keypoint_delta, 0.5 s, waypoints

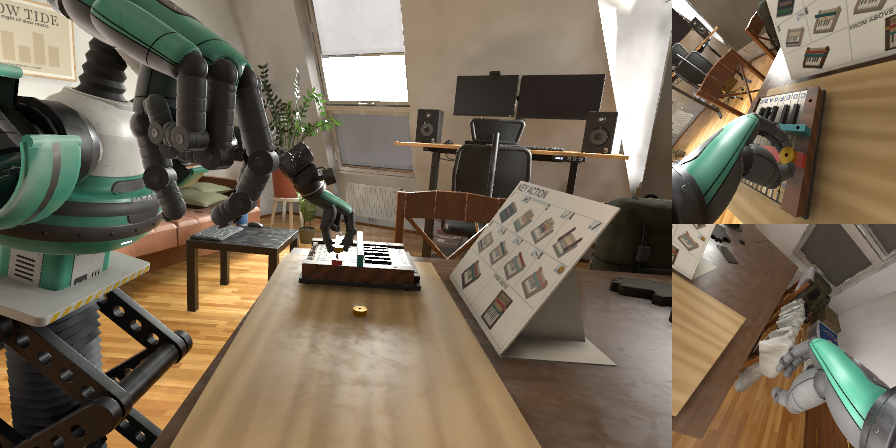R -87 49 290, 1 100 0, 99 -1 -14, 22, tips 15 28 124, 24 65 125, 6 65 125, -10 40 66, -22 39 59. L 16 250 980, 3 100 -1, -81 2 -59, 20, tips 14 -30 124, 24 -66 126, 7 -64 125, -10 -43 56, -22 -42 51. Base. Camera 352, 1 20 98, 100 -5 0

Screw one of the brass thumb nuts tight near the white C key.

R499500500498500501507500500t500500500i500500500r500500500l500500500 L500504500513499508489500491t502490498i499505499m500504499r500500500l500500500 B500500500
